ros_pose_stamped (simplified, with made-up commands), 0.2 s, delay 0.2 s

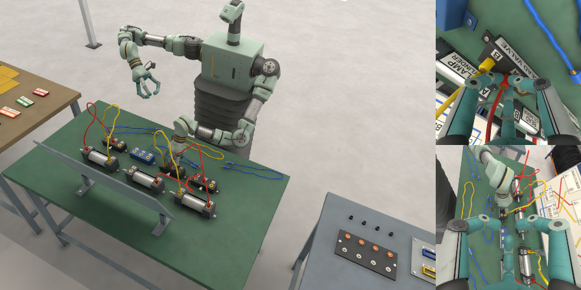R 408 -239 353, 33 69 -64, 90 -43 0, 27, tips 0 -22 132, 19 11 132, -18 11 132. L 521 -69 53, 38 -7 -92, -89 26 -38, 8, tips 0 7 142, 13 -10 145, -11 -6 146. Base. Camera 1346 515 1234, -65 -27 -71, -44 90 6
right_pose: {position: {x: 0.4078, y: -0.2393, z: 0.3528}, orientation: {x: -0.766, y: -0.484, z: -0.359, w: 0.224}}
right_gripper: {position: 0.0273}
right_thumb: {thumb_x: 0.0000, thumb_y: -0.0218, thumb_z: 0.1324}
right_index: {index_x: 0.0190, index_y: 0.0109, index_z: 0.1324}
right_middle: {middle_x: -0.0182, middle_y: 0.0111, middle_z: 0.1323}
left_pose: {position: {x: 0.5206, y: -0.0694, z: 0.0529}, orientation: {x: -0.589, y: 0.784, z: -0.143, w: 0.133}}
left_gripper: {position: 0.0081}
left_thumb: {thumb_x: 0.0000, thumb_y: 0.0075, thumb_z: 0.1424}
left_index: {index_x: 0.0125, index_y: -0.0102, index_z: 0.1450}
left_middle: {middle_x: -0.0110, middle_y: -0.0059, middle_z: 0.1457}
base: {forward: 0.0000, left: 0.0000, turn_left: 0.000}

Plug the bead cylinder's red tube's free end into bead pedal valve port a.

right_pose: {position: {x: 0.4095, y: -0.2399, z: 0.3521}, orientation: {x: -0.766, y: -0.484, z: -0.358, w: 0.225}}
right_gripper: {position: 0.0276}
right_thumb: {thumb_x: 0.0000, thumb_y: -0.0221, thumb_z: 0.1332}
right_index: {index_x: 0.0192, index_y: 0.0116, index_z: 0.1330}
right_middle: {middle_x: -0.0183, middle_y: 0.0112, middle_z: 0.1322}
left_pose: {position: {x: 0.5200, y: -0.0685, z: 0.0411}, orientation: {x: -0.591, y: 0.785, z: -0.133, w: 0.129}}
left_gripper: {position: 0.0230}
left_thumb: {thumb_x: 0.0000, thumb_y: -0.0128, thumb_z: 0.1287}
left_index: {index_x: -0.0186, index_y: 0.0106, index_z: 0.1189}
left_middle: {middle_x: 0.0218, middle_y: 0.0120, middle_z: 0.1178}
base: {forward: 0.0001, left: -0.0001, turn_left: 0.000}
